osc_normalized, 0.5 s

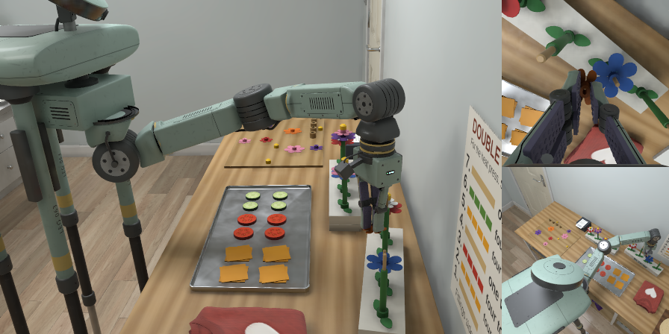R 858 -36 968, 0 0 -100, 71 -70 0, 10. Base. Camera 1013 -916 1479, -39 83 -40, 92 40 -7

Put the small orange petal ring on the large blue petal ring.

[0.051, -0.071, -0.039, 0.000, 0.000, -0.014, 0.84, 0.000, 0.000, 0.000]
